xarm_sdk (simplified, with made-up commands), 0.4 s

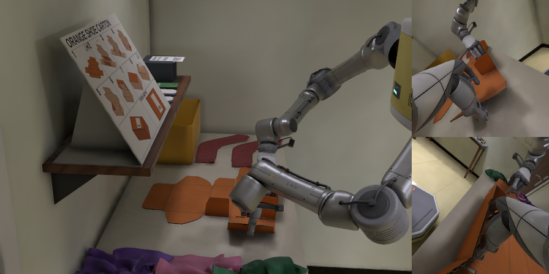R 458 -186 17, 2 2 -100, 9 100 2, 100, tips 9 -7 134, 25 109 136, 7 108 135, -11 109 131. L 536 52 45, -3 -23 -97, 12 97 -23, 30, tips 14 -17 122, 17 -80 124, 6 -47 80, -11 -43 71. Base. Camera 673 1338 803, 0 -94 -35, -100 -1 1
right.set_servo_cartesian([458.3, -185.5, 16.6, 178.6, 1.0, 174.6])
right.set_gripper_position(818)
right.move_thumb(9.1, -7.4, 133.5)
right.move_index(24.8, 109.0, 135.5)
right.move_middle(6.7, 108.1, 135.0)
right.move_ring(-11.4, 109.2, 131.3)
left.set_servo_cartesian([535.9, 51.7, 45.0, -166.6, 0.1, 173.2])
left.set_gripper_position(248)
left.move_thumb(14.2, -17.4, 122.4)
left.move_index(16.8, -80.3, 123.6)
left.move_middle(6.3, -47.4, 79.8)
left.move_ring(-10.7, -43.3, 71.1)
base.move(0.0, 0.0, 0.0)

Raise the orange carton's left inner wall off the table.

right.set_servo_cartesian([455.3, -187.7, -2.0, 181.1, -0.2, 174.6])
right.set_gripper_position(850)
right.move_thumb(9.1, -7.3, 132.8)
right.move_index(24.8, 109.1, 135.5)
right.move_middle(5.7, 120.2, 135.9)
right.move_ring(-11.4, 109.7, 131.3)
left.set_servo_cartesian([538.2, 39.6, 50.1, -166.6, 0.1, 172.7])
left.set_gripper_position(243)
left.move_thumb(13.2, -14.4, 126.0)
left.move_index(17.4, -72.4, 123.4)
left.move_middle(6.3, -47.4, 79.9)
left.move_ring(-10.7, -43.5, 70.9)
base.move(0.0, -0.1, 0.0)
